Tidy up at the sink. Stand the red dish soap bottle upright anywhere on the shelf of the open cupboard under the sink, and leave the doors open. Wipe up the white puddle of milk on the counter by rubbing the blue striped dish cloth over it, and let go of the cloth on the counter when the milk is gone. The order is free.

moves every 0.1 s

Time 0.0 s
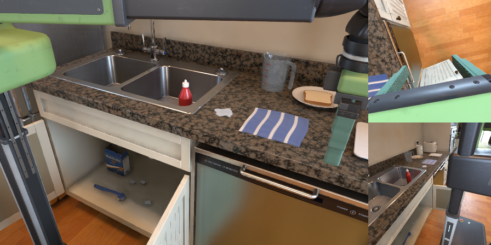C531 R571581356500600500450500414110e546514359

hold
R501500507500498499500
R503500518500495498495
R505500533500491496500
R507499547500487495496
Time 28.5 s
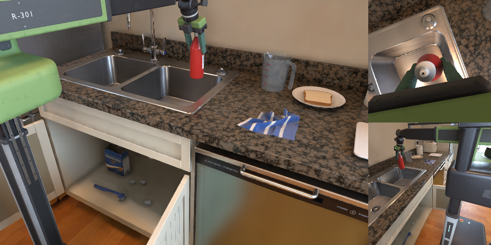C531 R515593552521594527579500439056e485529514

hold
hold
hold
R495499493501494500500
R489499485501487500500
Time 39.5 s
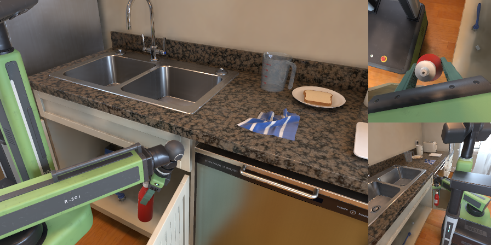C531 R460709451454589505505498600056e469650434

R487496511508483502500
R487496511509483502500
R487496511509484502500
R489497509508487502500
R491497508506489502500
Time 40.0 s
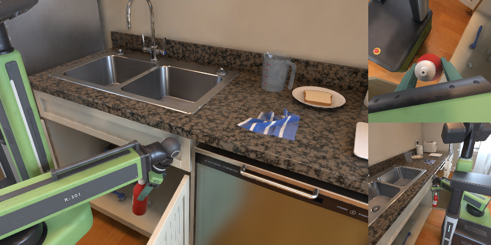C531 R454708456451587504482485597056e467650438

R495498505504493501500
hold
hold
hold
hold
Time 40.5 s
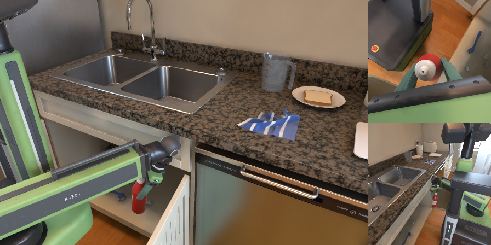C531 R453708457450587504478483596056e466650439

hold
R500500500
R500503500e500504500
R500508500e500509500
R500514500e501515500
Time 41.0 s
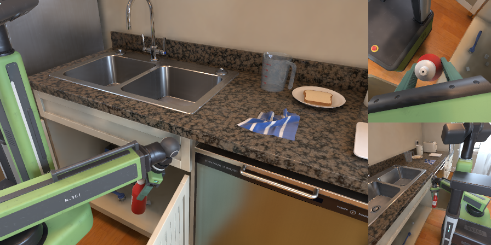C531 R453710457450587504478483596056e466651439

R500519500e501520500
R500524500e499523500
R500529500e498526500
R500533500e497527501
R500533500e498527501
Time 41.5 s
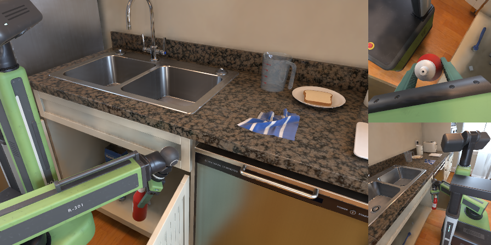C531 R453721457451587504477483596056e466661439

R500532500e499527501
R500530500e500527500
R500531499e500527500
R500531499e500527500
R500531499e500527501
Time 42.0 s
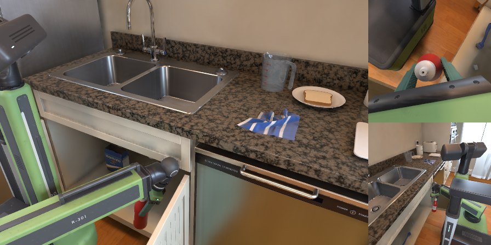C531 R453734457451587504477483596056e465674439

R500531500e500527501
R500531500e500527501
R500531500e500527501
R500531500e500527500
R500530500e500527500
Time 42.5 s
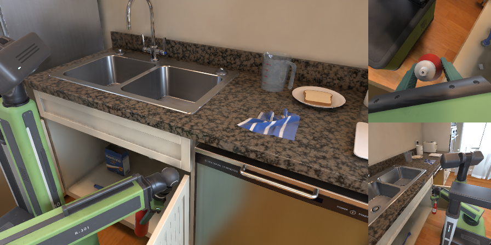C531 R453746457452587504477483596056e465686439

R500530499e500527500
R500531499e500527501
R500531500e500527501
R500531500e500527501
R500531500e500527500
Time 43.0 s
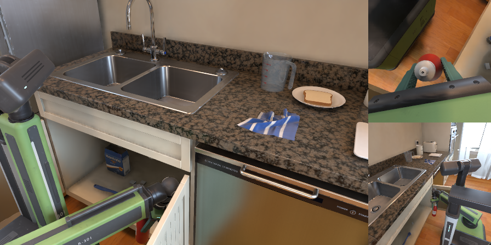C531 R453759457451587504477483596056e465699439

R500531499e500527501
R500531499e500527500
R500531500e500527500
R500530500e500527500
R500528500e501527499
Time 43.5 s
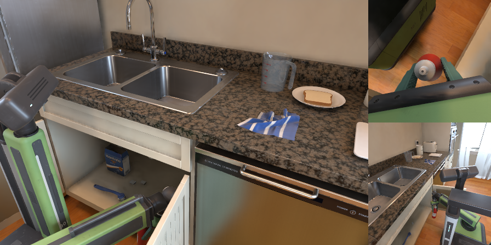C531 R453771457451587504477483596056e465711439

R500524500e504527499
R500518500e503521500
R500511500e501513500
Re500506500
hold
